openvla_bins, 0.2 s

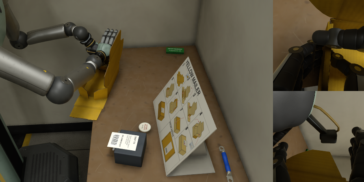R -133 -253 1470, 30 -51 81, 2 -84 -54, 126, tips 0 -75 145, 23 74 147, 0 74 147, -23 74 147. L -153 -158 1548, 62 63 46, -15 67 -73, 3, tips 0 24 143, 23 4 145, 0 4 145, -23 3 144. Base. Camera 942, -2 -75 -66

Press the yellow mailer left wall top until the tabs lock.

128 128 128 128 128 128 255 128 128 128 128 128 128 128 128 128 128 128 128 128 128 128 128 128 128 0 128 128 128 128 128 128 128 128 128 128 128 128 128 128 128
